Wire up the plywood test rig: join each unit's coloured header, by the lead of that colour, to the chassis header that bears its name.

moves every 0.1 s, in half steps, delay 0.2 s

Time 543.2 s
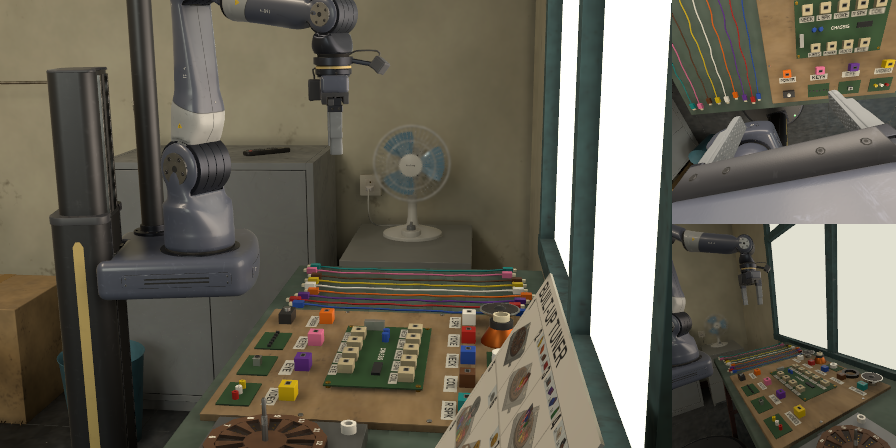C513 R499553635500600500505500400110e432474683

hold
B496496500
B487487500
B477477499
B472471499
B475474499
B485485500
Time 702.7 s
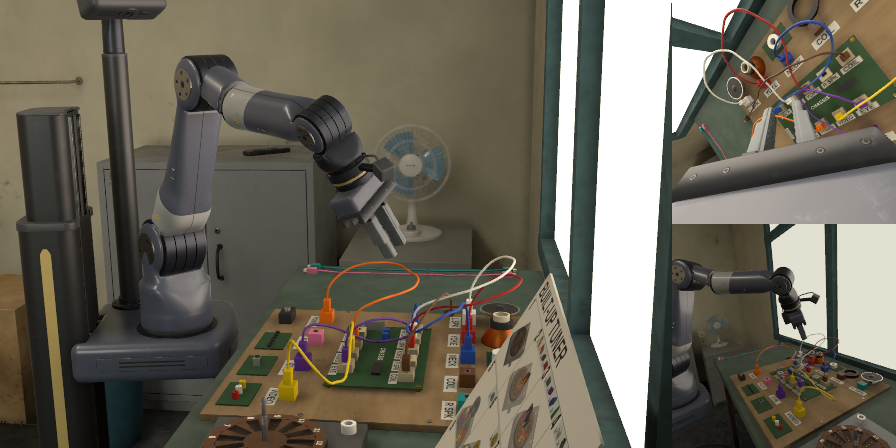C513 R525586586545588516448540425024e444522641

R552520602541540541500
R551528601538540544500
R548540598535540546500
R547554596532540549500
R540570586527534546500
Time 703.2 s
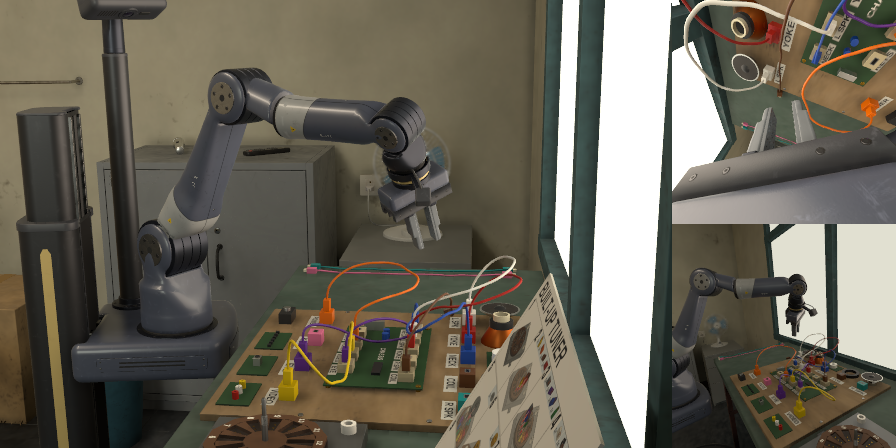C513 R540591614521589540411534470024e460529641

R533586576519528537500
R525590562512518524500
R514586544505508511500
R506574527
R502556517
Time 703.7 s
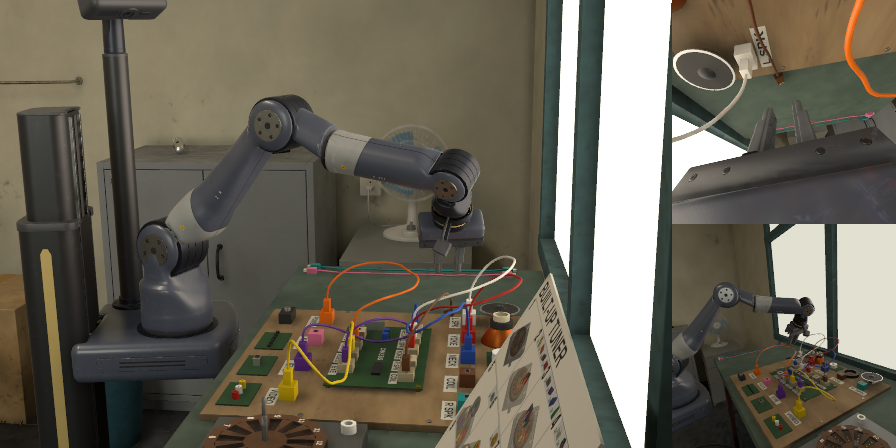C513 R550612637502583555400501502024e477541642

R500538508
R498518504
R499506501
hold
hold
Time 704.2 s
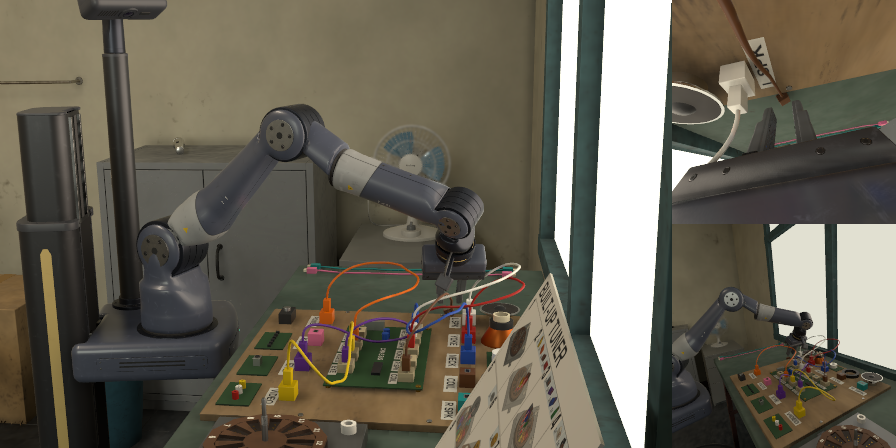C513 R551626641501583556400499503024e480545643

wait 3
R497498500
hold
hold
R499500499
hold
R497500500501500499503
R496504504502498490500
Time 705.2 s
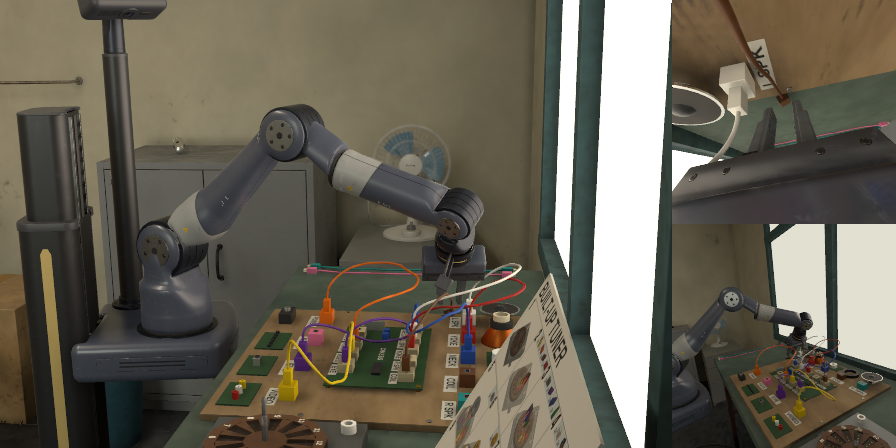C513 R551626641501583556400500503024e480545643

R496512507501498483500
R498518513500498489500
R499522517
R499524517
R500518514
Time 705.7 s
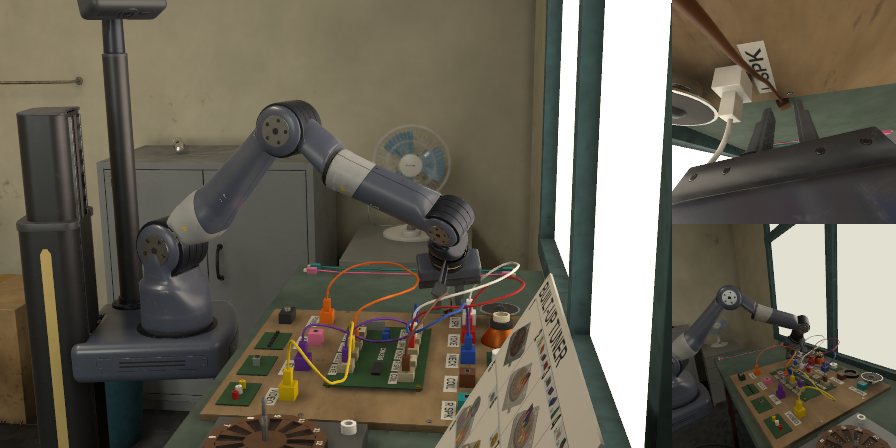C513 R551629643507582557400508501027e479543643

R500514511
R500516511500500500473
hold
hold
hold
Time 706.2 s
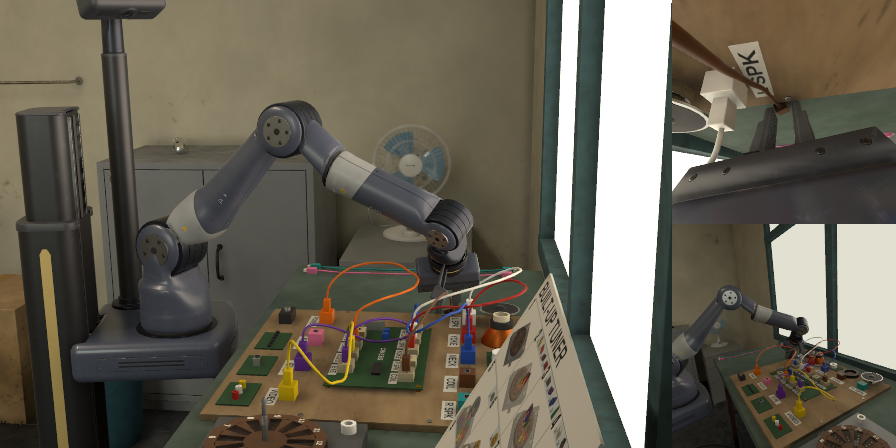C513 R550631644506582556400507501017e479543644

hold
hold
hold
hold
R500500500
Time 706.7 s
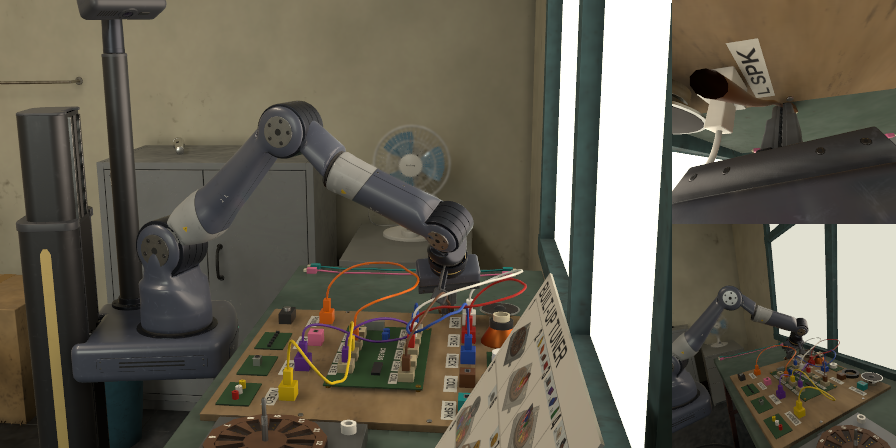C513 R551632645507582556400508501001e479544644

R499492493
R499482484
R498472480500500500524
R496474484
R498480489
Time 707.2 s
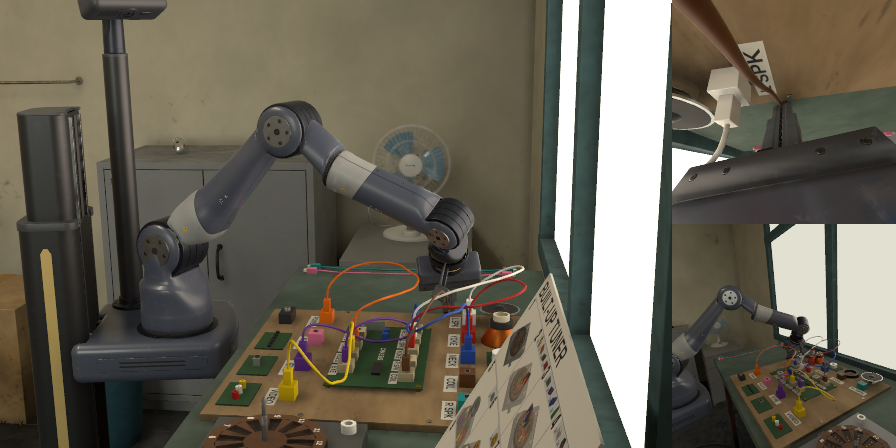C513 R551629643507582557400508501005e479543643

R497488494
hold
hold
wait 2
R500504506502492496500
R500510511503486492500
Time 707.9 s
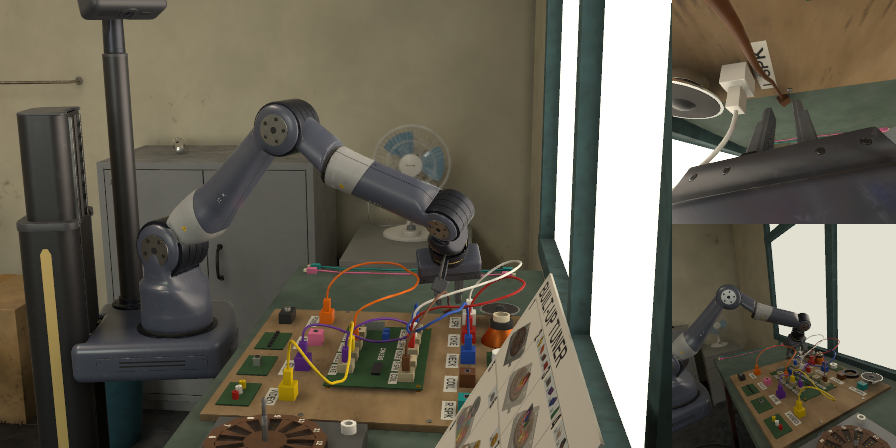C513 R551626641507582557400508501025e478543642

R500518514503490494500
R499522517501496499500
R499520517
R500516514
R500510508
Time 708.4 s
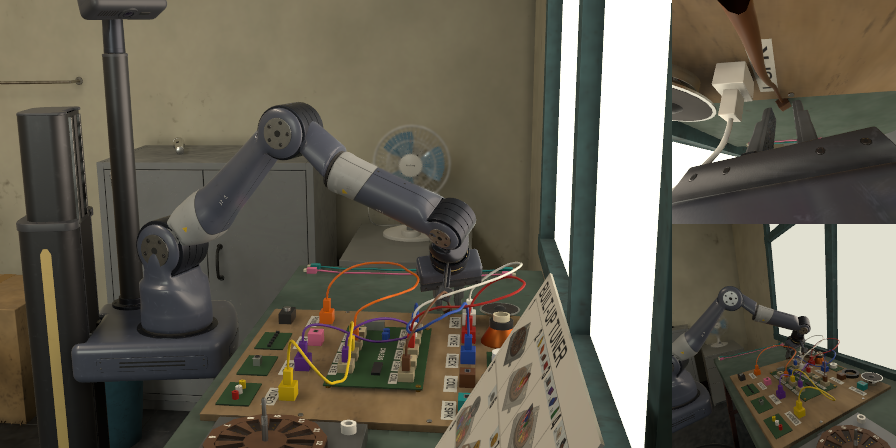C513 R551630644506581559401511494025e480544643

R500512508500500500475
hold
hold
hold
hold
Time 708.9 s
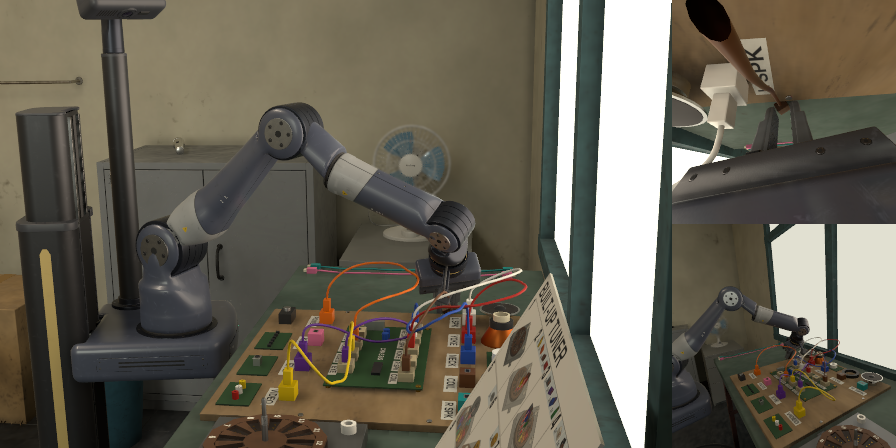C513 R550631645505581558401511494014e480544643

hold
hold
hold
R499494496
R498486489
